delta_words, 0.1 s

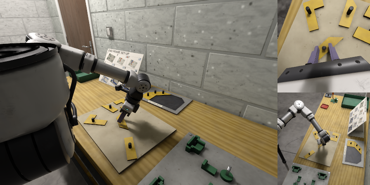R -101 435 576, -48 87 10, 21 0 98, 32. Base. Camera 472, -1 46 89, 100 3 0

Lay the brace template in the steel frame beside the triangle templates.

R left 1 down 2 tipaway 0
